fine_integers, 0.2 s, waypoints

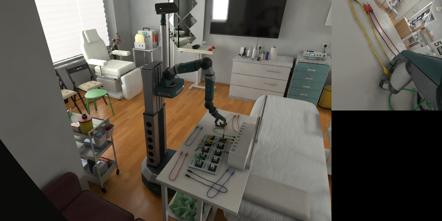R 544 0 845, 4 -17 -99, 98 21 0, 5, tips 18 33 105, 18 62 106, 6 43 72. Base. Camera 770 -1611 1915, -37 79 -49, 91 41 -3
54444,-35,84515,18873,23327,-1573,464,1754,3292,10502,1815,6162,10590,639,4349,7246,0,0,0

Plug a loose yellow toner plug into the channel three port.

54327,-99,84315,18399,23472,-1763,0,1847,3658,10403,1905,5841,10564,638,4347,6960,5,0,2
